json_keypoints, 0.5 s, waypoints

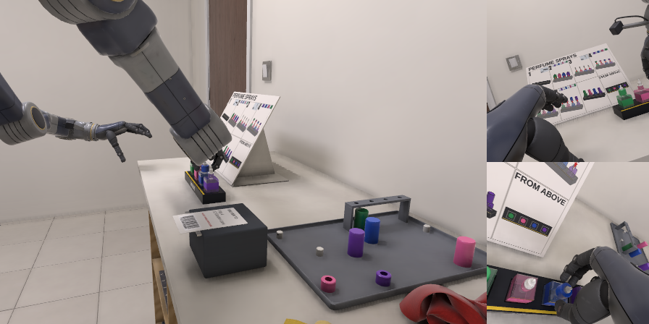R 515 -123 917, 0 1 -100, 41 -91 0, 27, tips 15 26 124, 24 68 125, 6 69 125, -10 41 62, -22 40 56. L 604 199 929, 16 -73 -66, -57 48 -66, 96, tips 15 12 123, 21 -106 124, 4 -106 125, -13 -107 122, -28 -104 102. Base. Camera -263 -584 1149, 89 39 -24, 41 -91 1
{"right": {"points": [515.3, -123.5, 1037.0, 505.7, -101.4, 917.1, 525.1, -144.3, 916.9], "thumb": [14.5, 26.3, 123.9], "index": [23.9, 68.0, 124.8], "middle": [5.7, 68.7, 125.3], "ring": [-10.0, 40.8, 61.8], "little": [-21.6, 39.6, 55.9]}, "left": {"points": [585.6, 287.0, 1008.4, 571.1, 227.0, 890.3, 637.5, 171.4, 967.4], "thumb": [15.1, 12.0, 123.1], "index": [21.1, -105.7, 124.2], "middle": [4.0, -106.2, 125.3], "ring": [-12.5, -106.9, 121.5], "little": [-28.1, -104.4, 102.2]}, "base": [0.0, 0.0, 0.000]}

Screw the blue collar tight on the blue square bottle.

{"right": {"points": [515.7, -123.7, 1037.8, 498.0, -107.1, 918.0, 533.0, -138.7, 917.7], "thumb": [14.7, 26.6, 123.9], "index": [23.9, 68.1, 124.8], "middle": [6.7, 68.6, 125.3], "ring": [-10.0, 41.0, 64.6], "little": [-21.8, 39.8, 58.1]}, "left": {"points": [585.5, 286.8, 1008.5, 571.0, 227.0, 890.3, 637.4, 171.2, 967.3], "thumb": [15.0, 12.0, 123.1]}, "base": [0.0, 0.1, 0.000]}
